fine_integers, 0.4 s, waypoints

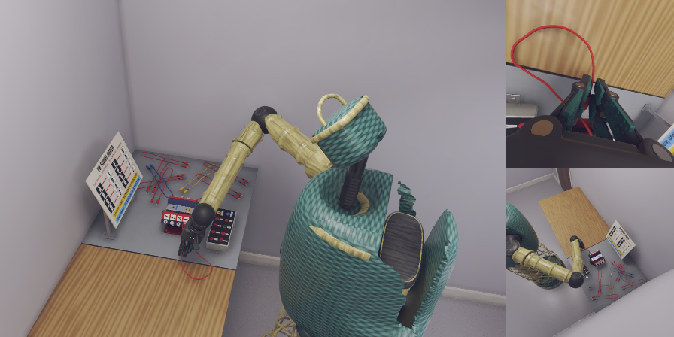R 612 -106 92, 33 8 -94, 91 25 34, 9. Base. Camera 56 934 1534, 21 -73 -65, -94 -34 8
61240,-10612,9204,17606,23022,3945,945,0,0,0

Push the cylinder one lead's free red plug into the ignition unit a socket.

56747,-14643,12789,21046,16712,9143,20,0,-1,-3
